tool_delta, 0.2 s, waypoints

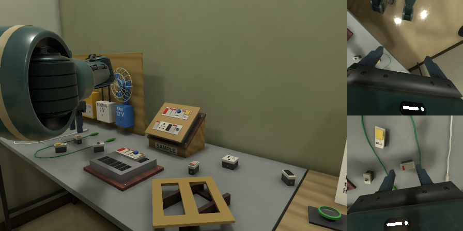R -404 268 921, 0 100 0, -73 0 69, 56. L -587 88 616, 0 100 0, -100 0 -1, 110. Base. Camera 1116, 0 22 97, 100 0 0

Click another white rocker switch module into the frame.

R498502503500500500500 L500500500 B500500500
